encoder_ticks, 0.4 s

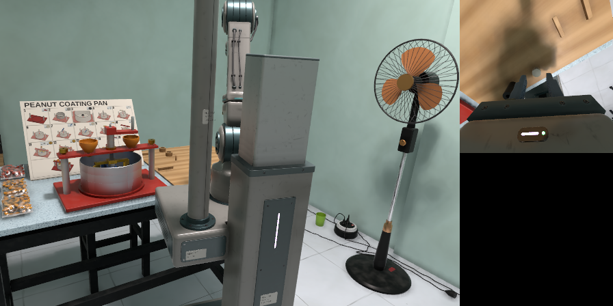R joints 12 17 -7 140 6 23 -9, 361 -101 60, -1 0 -100, -26 -96 0, 41. Torso joints 400. Base. Camera -785 361 489, 89 -36 -29, -35 -93 7
2181,2247,1963,3643,2112,2310,1950,41,400,0,0,2048

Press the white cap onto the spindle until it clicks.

2185,2270,1969,3647,2118,2280,1945,41,400,0,0,2048
